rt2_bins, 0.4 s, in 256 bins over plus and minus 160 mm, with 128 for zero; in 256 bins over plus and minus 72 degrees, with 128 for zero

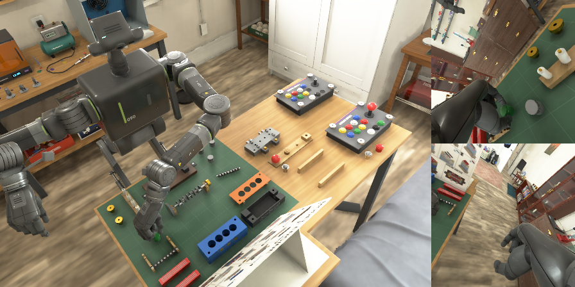R 371 -460 992, 0 0 -100, 95 -30 0, 19, tips 14 23 124, 15 71 126, 6 43 74, -10 41 66, -22 39 60. L 500 -222 826, 29 0 -96, -1 100 0, 12, tips 15 -26 124, 15 -64 125, 6 -44 71, -10 -40 64, -21 -39 57. Base. Camera 1085 -321 1735, -59 39 -70, 63 77 -10

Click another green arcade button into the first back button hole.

0 128 128 128 128 128 128 205 128 128 128 128 128 128 128 128 128 128 128 128 128 128 128 127 140 159 128 128 134 255 128 127 128 128 129 128 128 128 125 128 128 125 128 128 126 128 128 128
